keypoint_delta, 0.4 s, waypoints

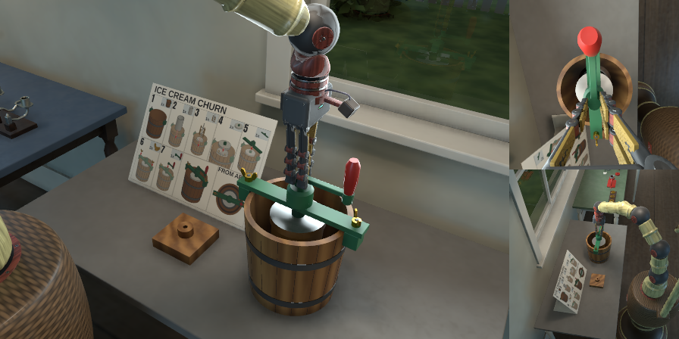R 102 500 727, 1 100 0, -57 1 -82, 24. Base. Camera 809, 1 56 83, 100 -2 0

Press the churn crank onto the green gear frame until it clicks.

R499518500486501480513500520 B500500500
